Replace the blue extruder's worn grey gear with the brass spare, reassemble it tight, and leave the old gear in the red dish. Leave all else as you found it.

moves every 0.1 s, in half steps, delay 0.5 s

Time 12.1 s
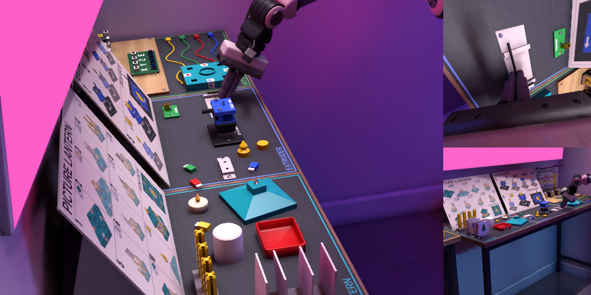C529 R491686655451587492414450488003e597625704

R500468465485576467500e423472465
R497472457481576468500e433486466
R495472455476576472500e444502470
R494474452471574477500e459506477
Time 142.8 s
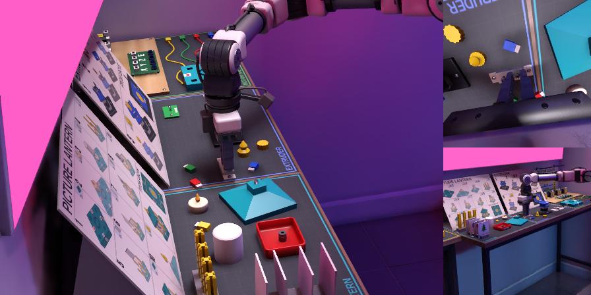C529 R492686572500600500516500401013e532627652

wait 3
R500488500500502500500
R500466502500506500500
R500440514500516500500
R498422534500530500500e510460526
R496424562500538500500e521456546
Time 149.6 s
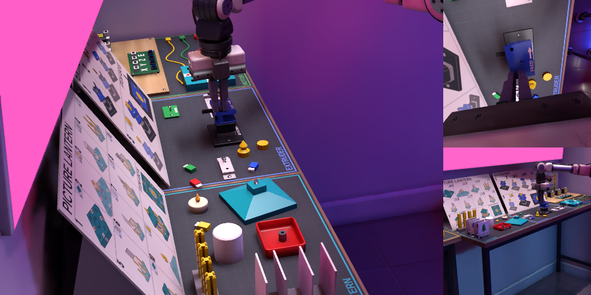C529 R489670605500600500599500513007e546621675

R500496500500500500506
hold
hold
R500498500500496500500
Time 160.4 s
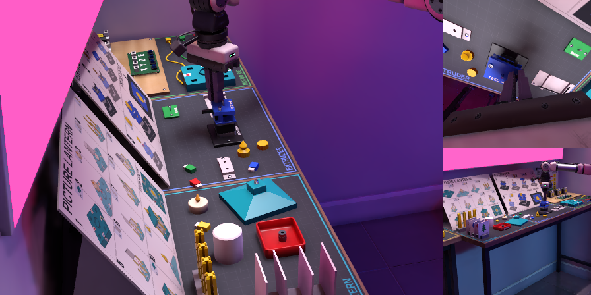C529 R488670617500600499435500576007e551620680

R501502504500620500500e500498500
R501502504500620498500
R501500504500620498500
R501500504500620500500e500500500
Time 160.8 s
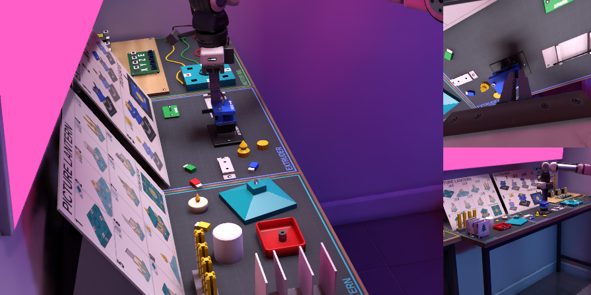C529 R488670617500600500511500599007e551621680

R499498504500620500500
R499496504500612500500e500498500
R499496504500574500500
R499496504502532500500
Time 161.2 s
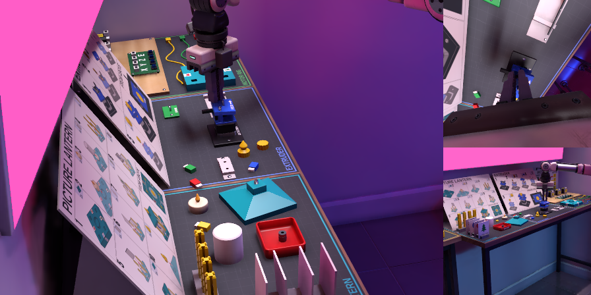C529 R488670618500600500580500560007e551621680

R499496504502508500500
hold
hold
R499496504500500500510
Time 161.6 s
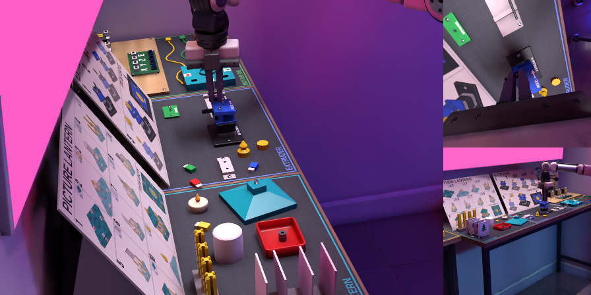C529 R488670618500600499599500487007e551622680

R499496504500500500506
hold
hold
hold
hold
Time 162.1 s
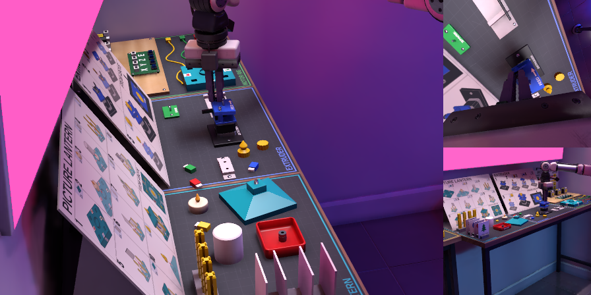C529 R488670618500600500598500481007e551622680

R500500500502474500500
R502500500502428500500e500496500
R502500498500390500500
R500500500500376500500e500496500
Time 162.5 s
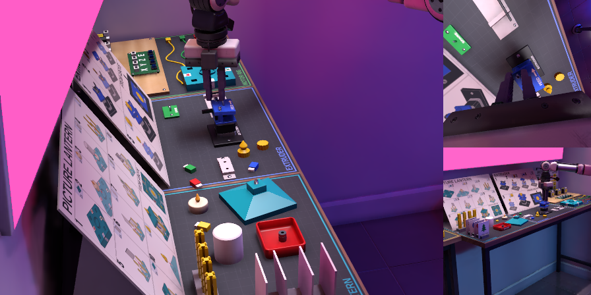C529 R487670618500600499598500481017e551622681

R500502500500374500500
R500500500500374500500e502492502
R500500500500374500500
R500500500502374500500
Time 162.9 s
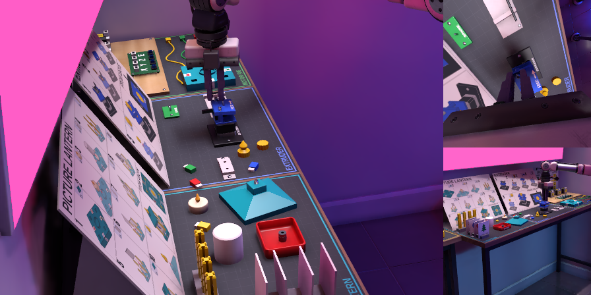C529 R488670618500600500600500501013e551621680

R500500500502372500500e500498500
R500500500500372500500
R500500500500374500500e500496500
R500502500500374500500
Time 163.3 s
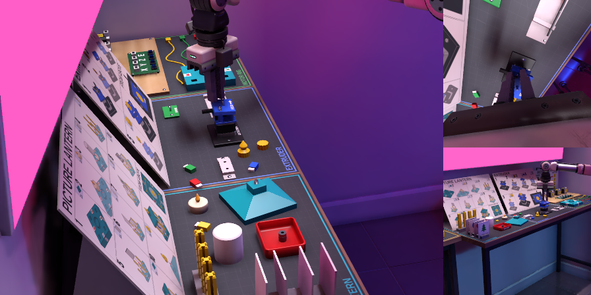C529 R488670618500600500564500577013e551621681

R500500500502374500500e500496500
R500500500500374500500
R500500500500374500500e500496500
R500502500500372500500
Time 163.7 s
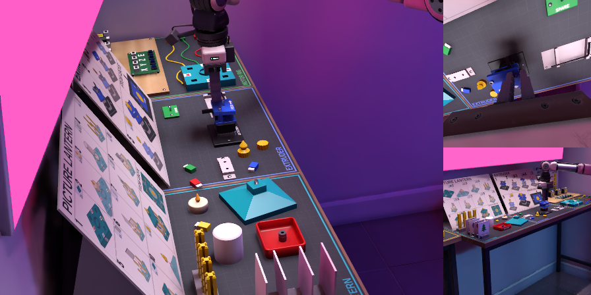C529 R488670618500600500482500598013e551620681

R500500500502372500500e502492502
R502500498502374500500
R500500500500374500500e500498500
R500500500500374500500
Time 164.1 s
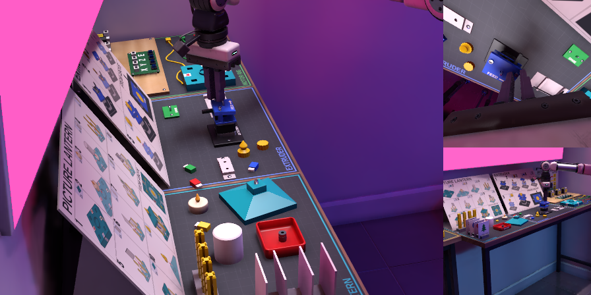C529 R488670618500600500413500550013e551620681

R500500500500372500500e500496500
R500500500500372500500
R500500500500374500500e502494502
R500502500500374500500
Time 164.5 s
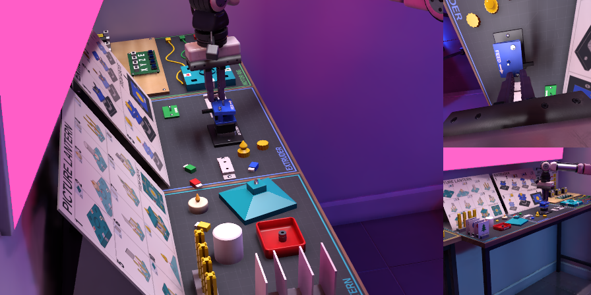C529 R488670618500600500406500466013e551620681

R500500500500400500500
R500498500500446500500
hold
R500500500500498500500
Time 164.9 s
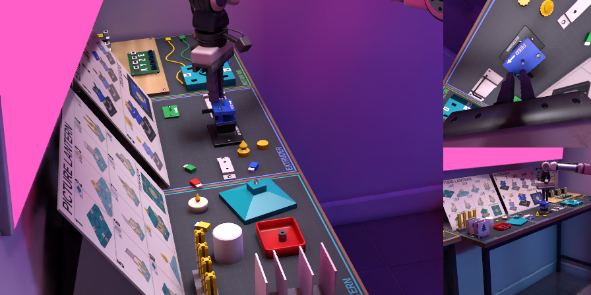C529 R488670618500600500466500406013e551620681

hold
hold
R500500500500500500487
hold
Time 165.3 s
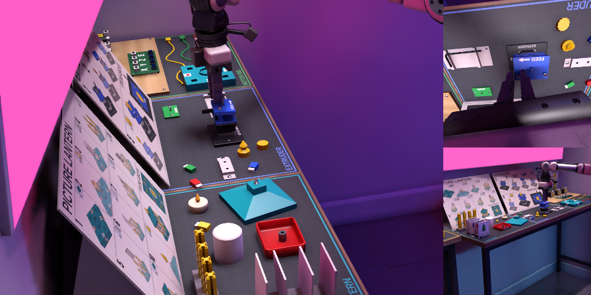C529 R488670618500600500531500405013e551620681

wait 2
R500500502500510500500
R500500502500550500500e500494500
R500500502500594500500
R499500504500620500500e500496500
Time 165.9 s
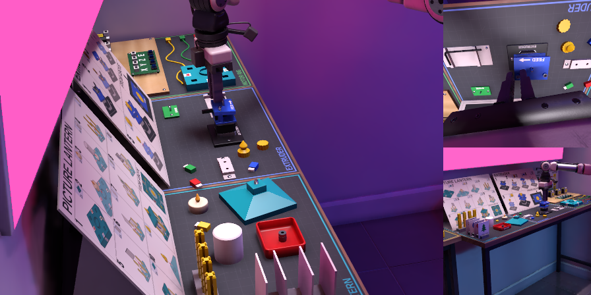C529 R488670618500600500533500405009e551620680

R499500504500628500500
R499500504500628500500e500498500
R499500504502628500500
R499500506502628500500e500498500
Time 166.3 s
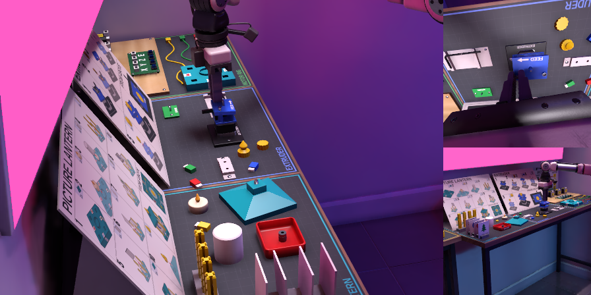C529 R488670618500600500521500402007e551620680

R499500506500630500500e500498500
R501500506500630498500
R501500506500628498500e500500500
R501500506502628498500
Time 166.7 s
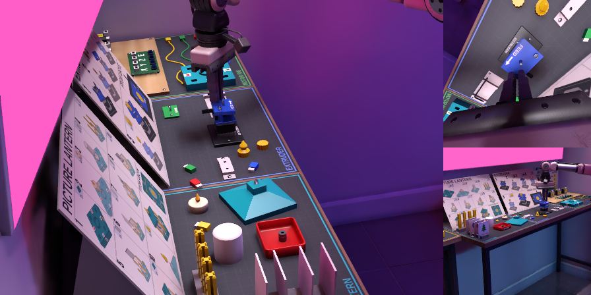C529 R488670617500600499442499419007e551620681

R501500506502628498500e500498500
R503500507500628498500e500498500
R503500507500628498500
R503500507500630498500e500500500
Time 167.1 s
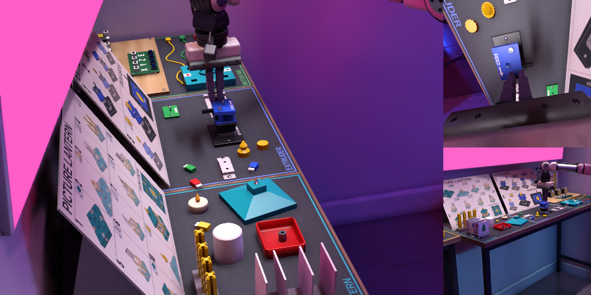C529 R488670617499600499400499493007e551621681

R503500507501630496500
R503500505500628498500e500498500
R503500505500628498500
R503500505500628498500e500498500
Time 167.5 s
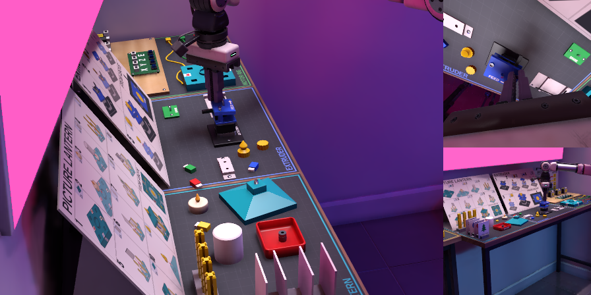C529 R487670617499600499430500571007e551621681

R504500503500628498500e502496502
R504500503500628498500
R504500503500628498500e500502500
R502500502500628498500
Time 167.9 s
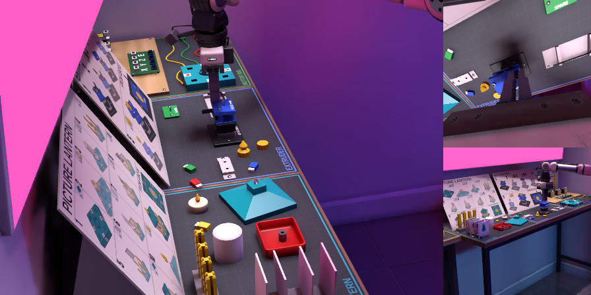C529 R487670618499600499510501599007e551621680

R502500502500620500500e500498500
R502500502500580500500
R500500502500534500500
hold
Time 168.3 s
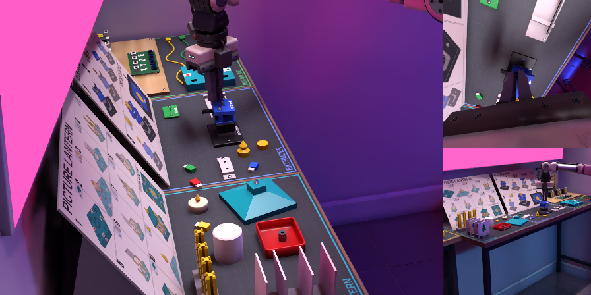C529 R487670618499600500583501556007e551621681

hold
R500500502500500500510
R500500502500500500506
hold
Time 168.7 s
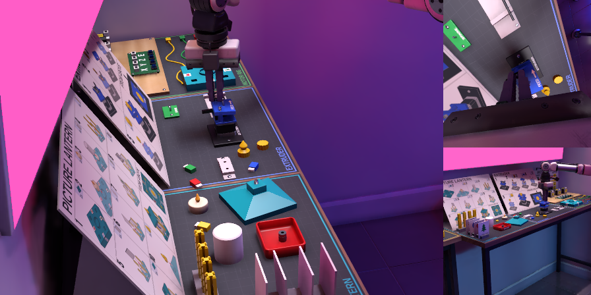C529 R488670618500600500599500483007e551621680

hold
R500500500500490500500
R500500498500450500500
R500500498500406500500e500496500
R500500500502380500500
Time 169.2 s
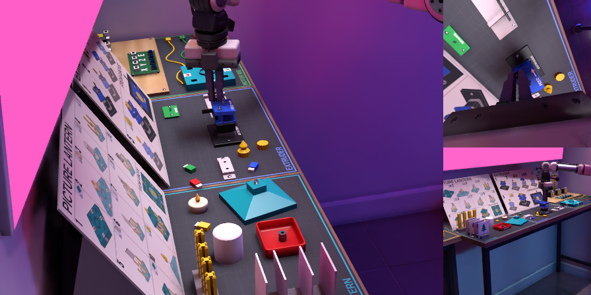C529 R488670618500600500598500480011e551622681

R500500500502374500500e500496500
R500502500500374500500
R500500500500374500500e500498500
R500500500500374500500
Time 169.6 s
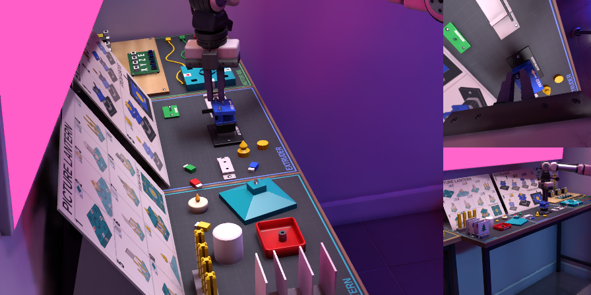C529 R488670618500600500600500492013e551622681

R502500500500372500500e502492502
R500500500500372500500
R500500500502374500500e500496500
R500498500502374500500
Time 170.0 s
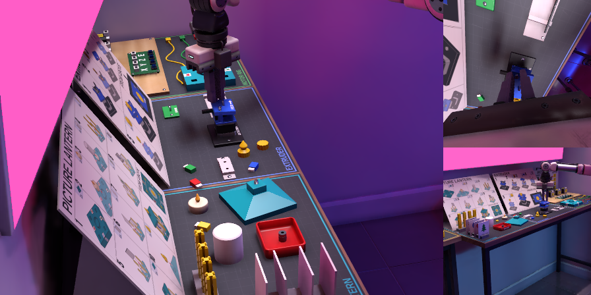C529 R488670618500600500572500569013e551621680

R502500500500374500500e500496500
R500502500500372500500
R500500500500374500500e502494502
R500500498500374500500
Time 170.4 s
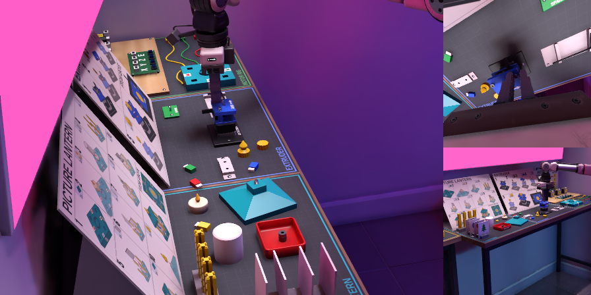C529 R488670618500600500493500600013e551621681

R500500500502374500500e500498500
R500500500500372500500
R500500500500372500500e500496500
R500500500500374500500
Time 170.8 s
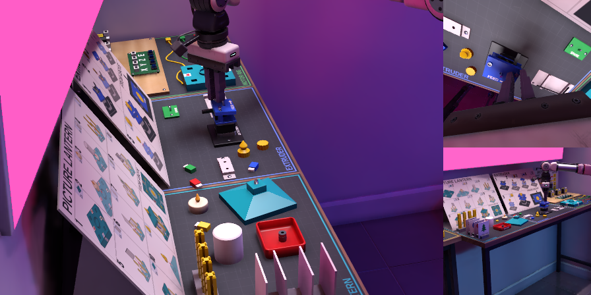C529 R488670618500600500419500559013e551621681

R500498500502374502500e500496500
R500500500500374500500
R500500500500374500500e502492502
R500502500500374500500
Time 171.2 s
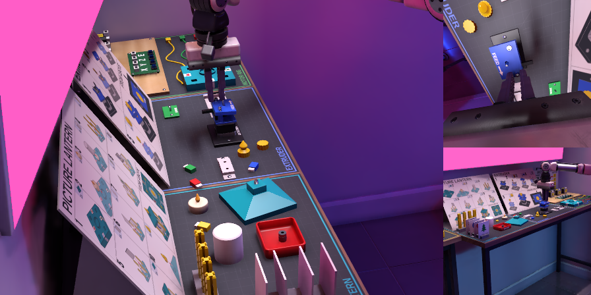C529 R488670618500600500403500476013e551620681

R500500500500380502500
R502498500500420500500
hold
R500500500
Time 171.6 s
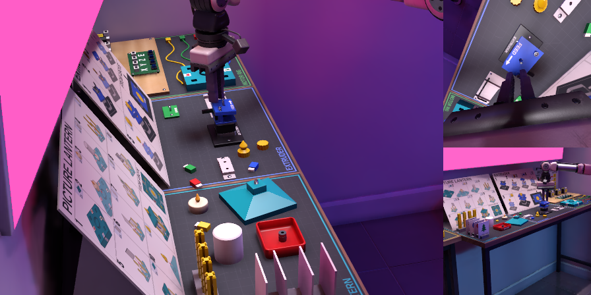C529 R488670618500600500456500410013e551620681

R498500500500500500500
hold
R500500500
R500500500500500500487
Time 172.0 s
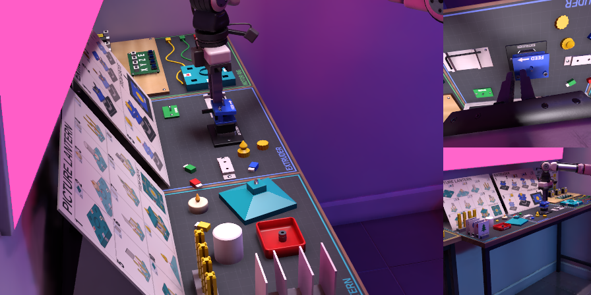C529 R488670618500600500530500405013e551621681

hold
hold
hold
hold
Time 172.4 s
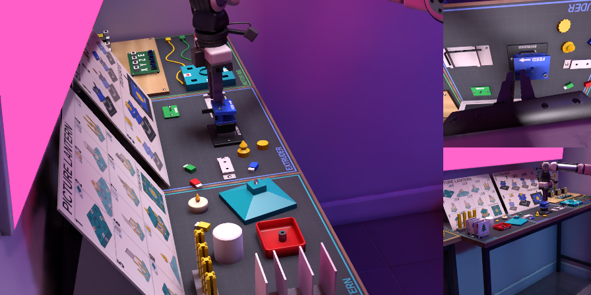C529 R488670618500600500532500405013e551620681

hold
R500500502500528500500e500492500
R500500502500574500500
R500500502500610500500e500498500
R499500504500624500500
